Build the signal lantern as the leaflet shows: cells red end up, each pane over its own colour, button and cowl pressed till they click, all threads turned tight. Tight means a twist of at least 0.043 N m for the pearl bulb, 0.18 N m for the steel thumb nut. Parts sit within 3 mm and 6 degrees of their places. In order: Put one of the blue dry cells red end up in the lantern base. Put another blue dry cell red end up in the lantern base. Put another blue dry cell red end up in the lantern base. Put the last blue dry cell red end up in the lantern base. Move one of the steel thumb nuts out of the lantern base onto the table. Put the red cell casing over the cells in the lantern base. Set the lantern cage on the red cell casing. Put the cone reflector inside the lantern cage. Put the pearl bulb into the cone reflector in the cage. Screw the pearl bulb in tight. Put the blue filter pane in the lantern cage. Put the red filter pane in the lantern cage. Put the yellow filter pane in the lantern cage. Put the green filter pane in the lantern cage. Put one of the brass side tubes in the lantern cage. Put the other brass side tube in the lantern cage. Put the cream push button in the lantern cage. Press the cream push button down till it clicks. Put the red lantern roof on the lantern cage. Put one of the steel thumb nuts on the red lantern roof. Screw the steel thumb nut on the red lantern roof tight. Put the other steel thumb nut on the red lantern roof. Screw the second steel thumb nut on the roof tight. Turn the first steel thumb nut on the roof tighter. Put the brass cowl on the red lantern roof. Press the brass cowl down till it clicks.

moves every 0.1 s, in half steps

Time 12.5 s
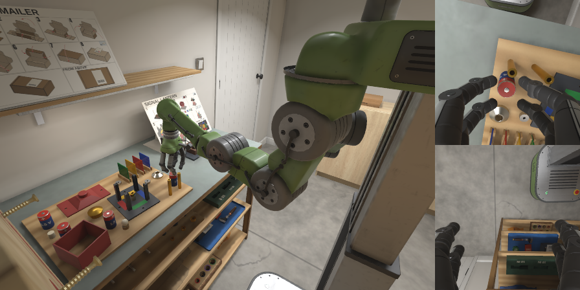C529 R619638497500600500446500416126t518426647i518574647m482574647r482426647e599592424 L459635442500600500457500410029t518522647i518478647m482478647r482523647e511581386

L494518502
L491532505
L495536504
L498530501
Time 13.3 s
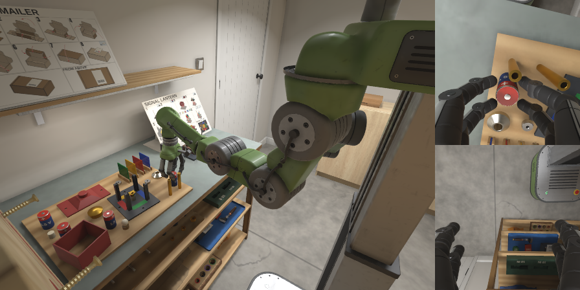C529 R619638497500600500446500416126t518426647i518574647m482574647r482426647e599592424 L458643443500600500457500410029t518522647i518478647m482478647r482523647e510584386

Lt500494500i500509500m500509500r500491500
Li500506500m500506500r500493500
Lt500494500i500506500m500506500r500494500
Lt500497500i500502500m500502500
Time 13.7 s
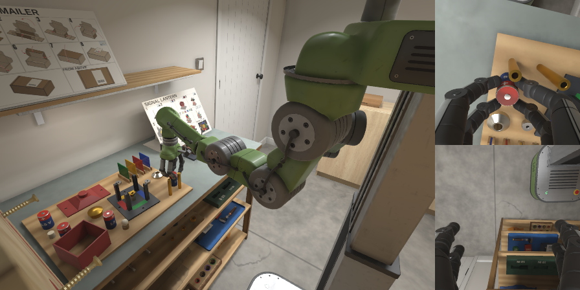C529 R619638497500600500446500416126t518426647i518574647m482574647r482426647e599592424 L458643443500600500457500410016t518516647i518484647m482484647r482516647e510584386

Lt500496498i500506497m500507497r500493497
Lt500493497i500512495m500513495r500487495
Lt500494497i500510496m500512495r500489495
Lt500494497i500510496m500511495r500488495
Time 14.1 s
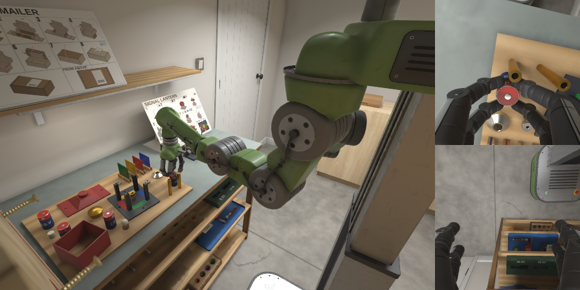C529 R619638497500600500446500416126t518426647i518574647m482574647r482426647e599592424 L458643443500600500457500410008t519512646i518489645m482488646r482513646e510584386

Lt500494497i500510496m500511495
Lr500488495
Lm500510496
hold
L501492497
L501472497
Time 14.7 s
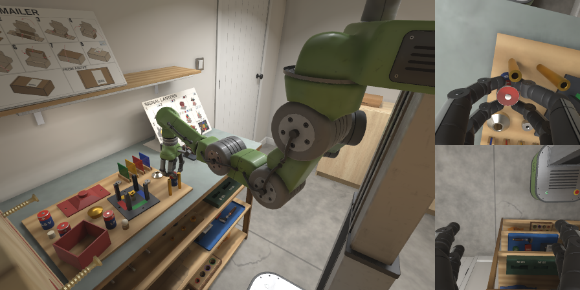C529 R619638497500600500446500416126t518426647i518574647m482574647r482426647e599592424 L458643443500600500457500410006t519512645i518489645m482488645r482513646e510584386

L501448497
L501424497
L502414495
L502422484501502502500t499494497i500511495m500512495r500485493
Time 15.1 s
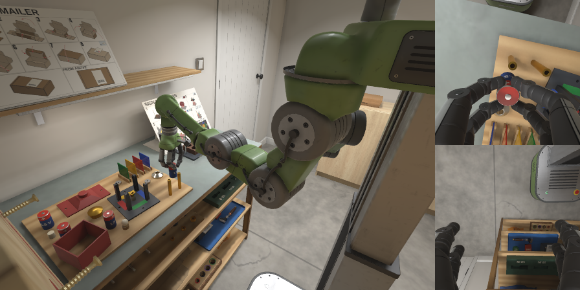C529 R619638497500600500446500416126t518426647i518574647m482574647r482426647e599592424 L458629443500600500457500410006t519512645i518489645m482488645r482513646e510578386

L504438471501502504500t499493497i500513494m500514494r500483493
L516458458t499491496i500515493m500516493r500482491
L531474452r500482492
L548498447
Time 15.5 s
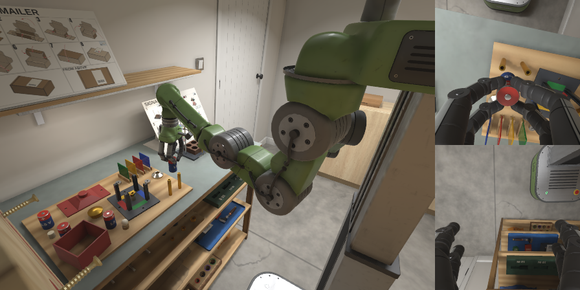C529 R619638497500600500446500416126t518426647i518574647m482574647r482426647e599592424 L461620436498600502456500410005t519511645i518490645m482488645r482512645e514576381

L558514446
Re499500498 L564528448497500497500e547542456
L558534456e540548463
Re501504502 L545534468e530544473
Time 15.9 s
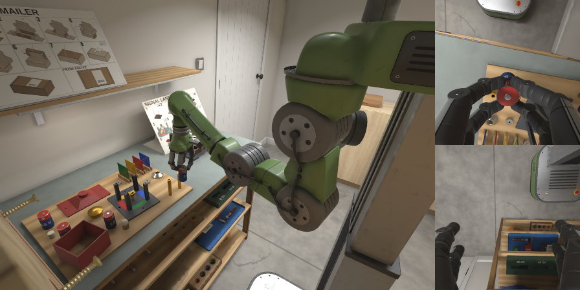C529 R619638497500600500446500416126t518426647i518574647m482574647r482426647e599592424 L473624426498600501456500410005t519511645i518490645m482488645r482512646e524583371

L532524477499500496500e519530482
L517512489
L507504495
hold
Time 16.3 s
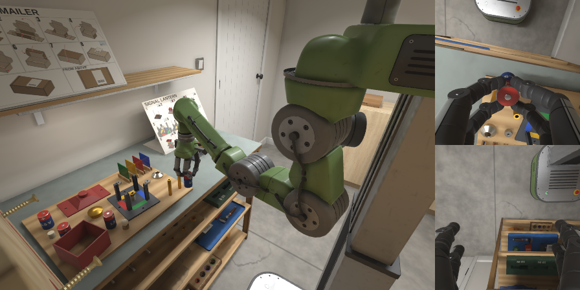C529 R619638497500600500446500416126t518426647i518574647m482574647r482426647e599593424 L477628423500600500456500410005t519511645i518490645m482488645r482512646e527588369

hold
B501499499
B506493493
B514483481
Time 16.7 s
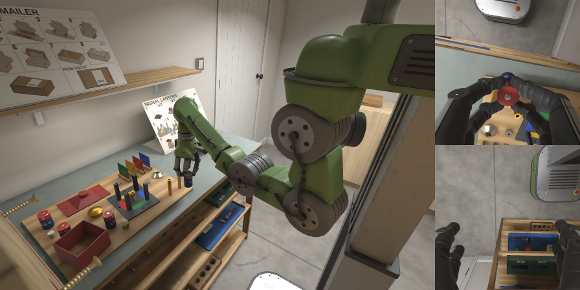C529 R620638497500600501446500416126t518426647i518574647m482574647r482426647e599593425 L477628424500600500456500410005t519511645i518490645m482488645r482512646e526588370

B523472469
R501506513497500499500 B531462458
B537454451
B540450447
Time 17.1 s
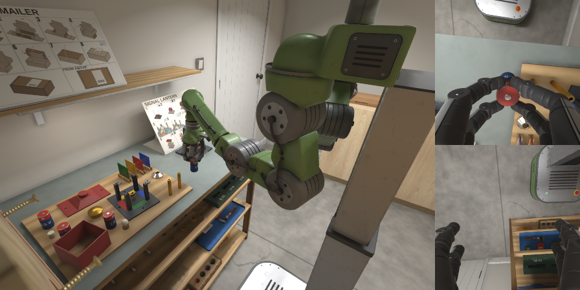C529 R631638512500600500437500423126t518426647i518574647m482574647r482426647e603593443 L481628455500600500446501416005t519511645i518490645m482488645r482512646e524588396

B539451448
B536455451
B530462458
B523471468
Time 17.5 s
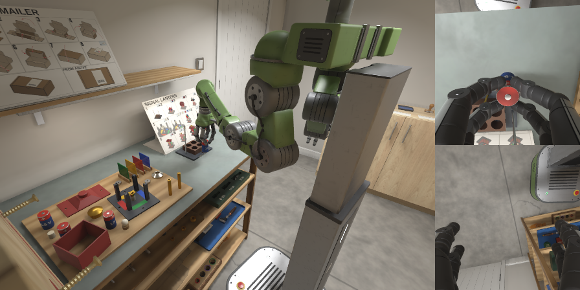C529 R648639531500600499427500432126t518426647i518574647m482574647r482426647e610593464 L491628495500600499435500424005t519511645i518490645m482488645r482512646e526587429

B514482480
hold
hold
hold
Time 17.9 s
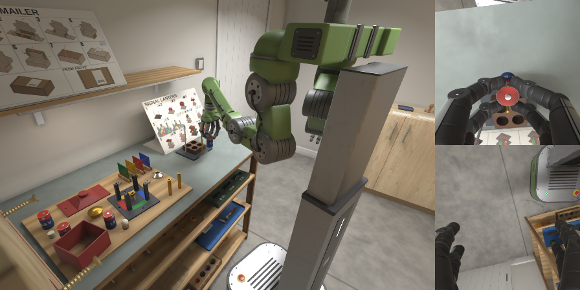C529 R653638533500600500424500435126t518426647i518574647m482574647r482426647e612593469 L495628504500600500432500426005t519511645i518490645m482488645r482512646e527587436

hold
hold
hold
hold
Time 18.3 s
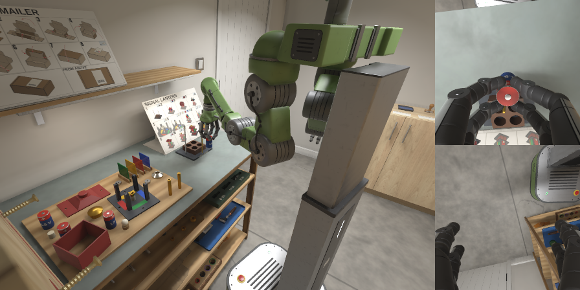C529 R652638533500600500424500435126t518426647i518574647m482574647r482426647e613593469 L494628503500600500432500426005t519511645i518490645m482488645r482512646e527588437

hold
Lt500492497
hold
hold
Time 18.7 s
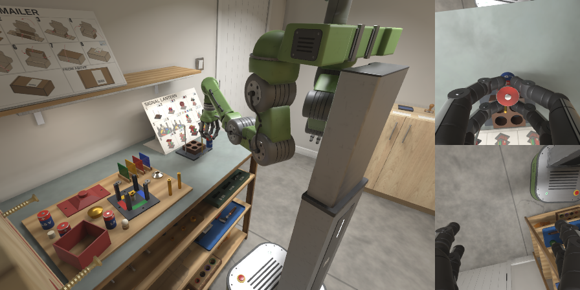C529 R652638533500600500424500435126t518426647i518574647m482574647r482426647e613593469 L495628503500600500432500426005t519511645i518490645m482489645r482512646e527587437

L497498515500508500500
L494498538501518502500
L486498557501528502500
L476500564501536502500
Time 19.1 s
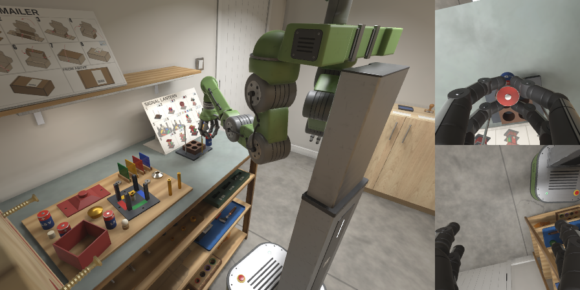C529 R652638533500600500424500435126t518426647i518574647m482574647r482426647e613593469 L493628510500600500425500434005t519511645i518490645m482489645r482512646e525586443

L464498555503538500500
L453498541503538500500
L436498519503540500500
L420498504501542502500
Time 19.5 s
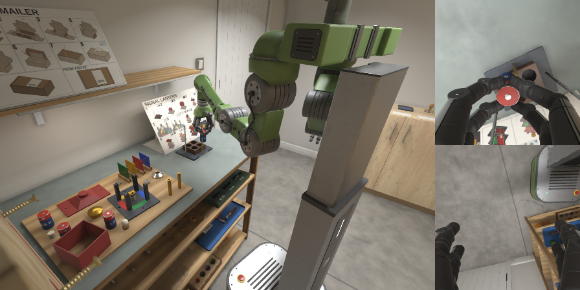C529 R652638533500600500424500435126t518426647i518574647m482574647r482426647e613593469 L484628519500600500410500457005t519511645i518490645m482489645r482512646e518583452

L415498492500542500500
L421498490500536500500
L444506490501526502500t499493497i501515493m501516493r501482491
L470516493501514502500
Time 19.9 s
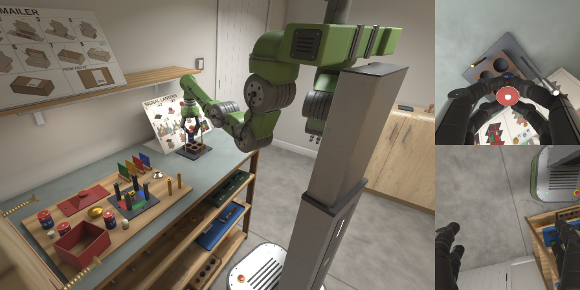C529 R652638533500600500424500435126t518426647i518574647m482574647r482426647e613593469 L468629518501600500402501481005t519511645i518490645m482489645r482512646e510579455

L491516495
hold
hold
hold
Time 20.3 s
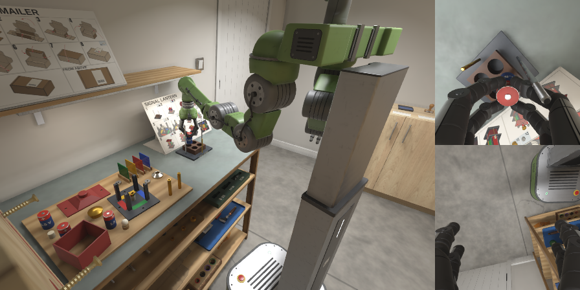C529 R652638533500600500424500435126t518426647i518574647m482574647r482426647e613593469 L467631518500600500401500483005t519511645i518490645m482489645r482512645e510580454

hold
L498502501
L497506502
L497508502
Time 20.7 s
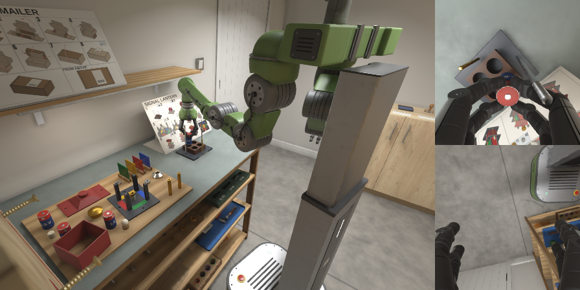C529 R652638533500600500424500435126t518426647i518574647m482574647r482426647e613593469 L466632518500600500401500483005t519511645i518490645m482489645r482512645e509580455

L497506502
L498506504
L498506504501500502500
L498508504
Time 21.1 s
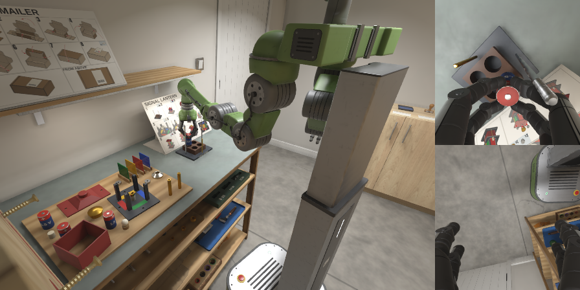C529 R652638533500600500424500435126t518426647i518574647m482574647r482426647e613593469 L466634520500600500401500483005t519511645i518490645m482489645r482512645e509581456

L498508501
L498508501
L499508498
L500510497
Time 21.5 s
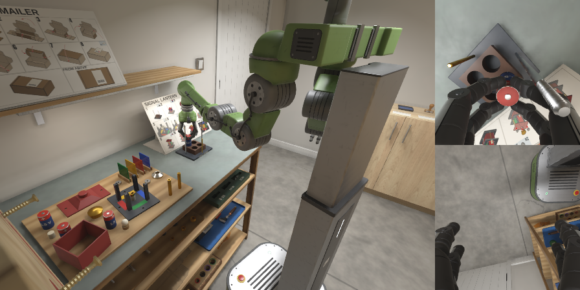C529 R652638533500600500424500435126t518426647i518574647m482574647r482426647e613593469 L465636520499600500401500483005t519511645i518490645m482489645r482512645e509582456

L500510497
L502510499
L502508499
L500508497i501515493m501516493r501482491
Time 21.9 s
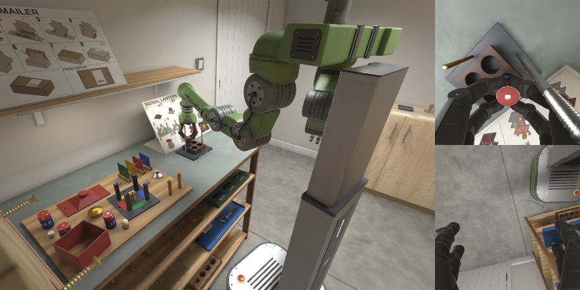C529 R652638533500600500424500435126t518426647i518574647m482574647r482426647e613593469 L465639520499600500401500483005t519511645i518490645m482489645r482512645e509583456

L500510497i501515493m501516493r501482491
L500510497i501515493m501516493r501482491
L502510499i501515493m501516493r501482492
L502510499i501515493m501516493r501482492
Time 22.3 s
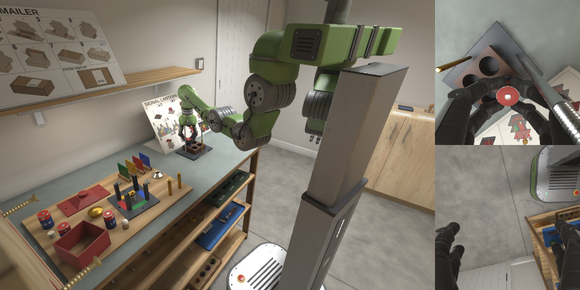C529 R652638533500600500424500435126t518426647i518574647m482574647r482426647e613593469 L465641520500600500401500483005t519511645i518490645m482489645r482512645e509585456

L500510497i501515493m501516493r501482492
L500506497i501515493m501516493r501482491
Li501515493m501516493r501482491
Li501515493m501516493r501482491
Li501515493m501516493r501482491
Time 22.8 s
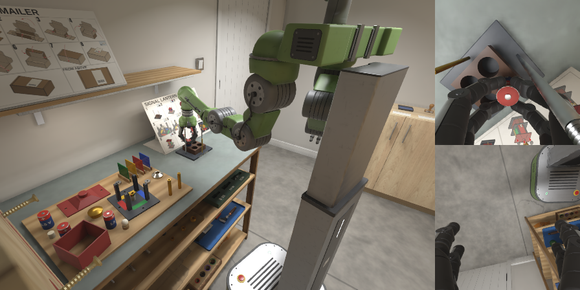C529 R652638533500600500424500435126t518426647i518574647m482574647r482426647e613593469 L465643520500600500401500483005t519511645i518490645m482489645r482512645e509585456

Lt499494497i501513494m501514494r501484492
Lt500497499i501506498m501507498r501492497
L502496499t500501500i500499500m500499500r500500501
Lr500501500
Lt500502500i500499500m500498500r500501500
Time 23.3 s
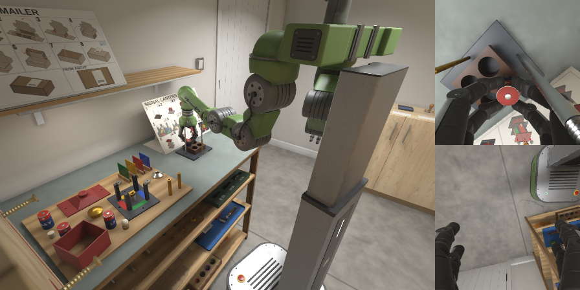C529 R652638533500600500424500435126t518426647i518574647m482574647r482426647e613593469 L465642520499600500401500483008t519512645i518488645m482487646r482514646e509585456

Lt500502500i500498500m500498500r500502499
L500496497t500504500i500496500m500496500r500503500
L500492497t499512501i500487501m500488500r500511500
L500484497t499517501i500482500m500485500r500516500
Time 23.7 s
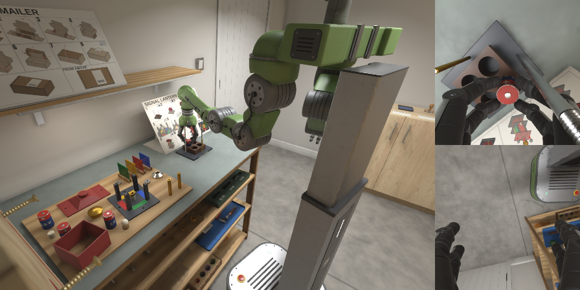C529 R652638533500600500424500435126t518426647i518574647m482574647r482426647e613593469 L465641520499600500401499483024t519520646i518481646m482480646r482520646e509585456

L496476488500498500500t499512501i500487501m500488501r500511501
L489468476500492500500r500506500
L484460457497482500500
L482452438497472500500
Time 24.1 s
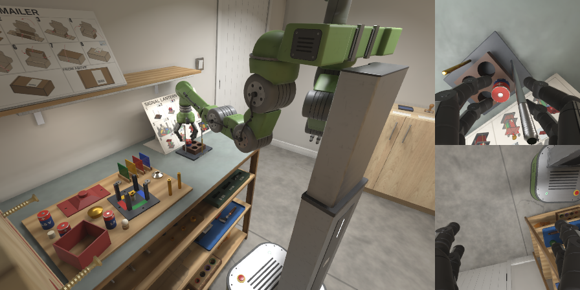C529 R652638533500600500424500435126t518426647i518574647m482574647r482426647e613593469 L463634514499600500403499475043t518529646i518471646m482471647r482529646e508583454

Re500502500 L473456432499468498500e496480465
L456464436500466500500
L434474440500468500500
L417484438500470500500
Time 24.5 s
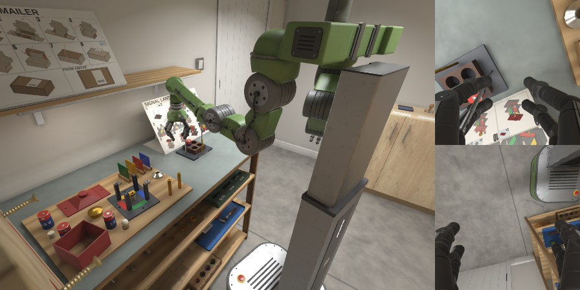C529 R652638533500600500424500435126t518426647i518574647m482574647r482426647e613593469 L452628502500600500412500453043t518529646i518471646m482471647r482529646e506580447

L409492431501472502500
L411498424505474504500
L416502418506474505500
L424506412508472507500
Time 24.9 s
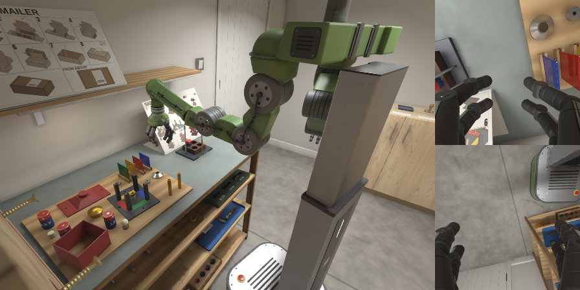C529 R652638533500600500424500435126t518426647i518574647m482574647r482426647e613593469 L434628486498600503422500437043t518529646i518471646m482471647r482529646e498581441

L430508410507470510500
L435510406509470511500
Re500502500 L437508405510470513500e493520452
L438508404510470513500
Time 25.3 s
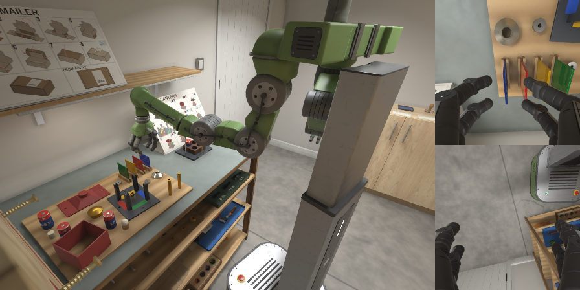C529 R652638533500600500424500435126t518426647i518574647m482574647r482426647e613593469 L420630467489599509437500422043t518529646i518471646m482471647r482529646e495585432

L438506404508470514500
L438504404507470512500
L438504404507470512500
L438502404505470514500
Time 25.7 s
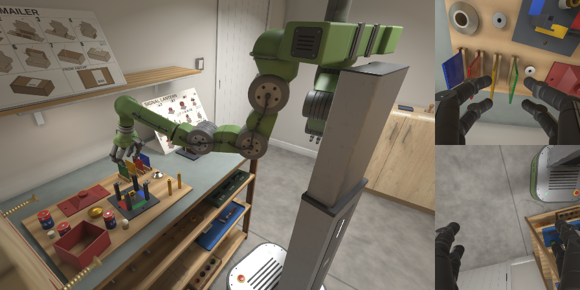C529 R652638533500600500424500435126t518426647i518574647m482574647r482426647e613593469 L406631448479597511456500410043t518529646i518471646m482471647r482529646e492589423

L438500406505470516500
L438498406505470516500
L438498406504470515500
L438498406503470513500
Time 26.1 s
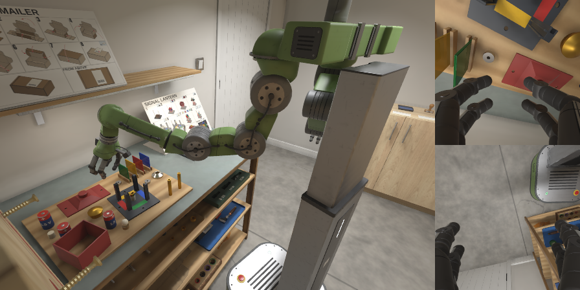C529 R652638533500600500424500435126t518426647i518574647m482574647r482426647e613593469 L392631429467594509476500403043t518529646i518471646m482471647r482529646e488590416

L436500408501470514500
L436500408502470516500
L436498408502470516500
L438498409499470516500
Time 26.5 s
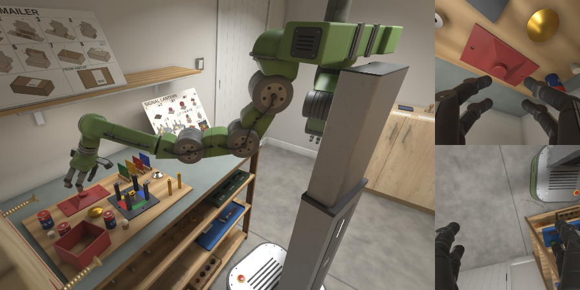C529 R652638533500600500424500435126t518426647i518574647m482574647r482426647e613593469 L378631409457590502497501400043t518529646i518471646m482471647r482529646e482589409

L436498410498470514500
L436498410498470514500
L440496415498472514500
L447498425497476512500
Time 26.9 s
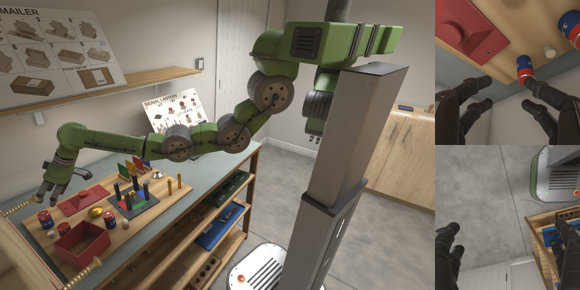C529 R652638533500600500424500435126t518426647i518574647m482574647r482426647e613593469 L364632391450586492517501401043t518529646i518471646m482471647r482529646e473584404

L460502445497482510500
L476510466498488507500
L491510485498494504500
L499504496
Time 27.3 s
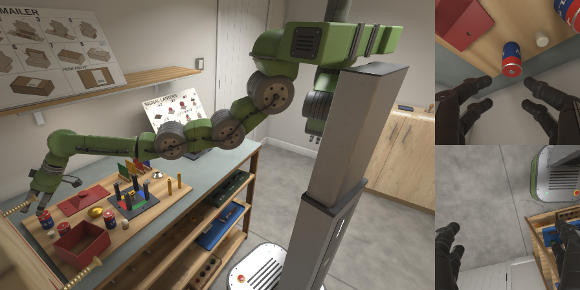C529 R652638533500600500424500435126t518426647i518574647m482574647r482426647e613593470 L359633384448584487525500403043t518529646i518471646m482471647r482529646e469580401

hold
hold
hold
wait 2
L505496504
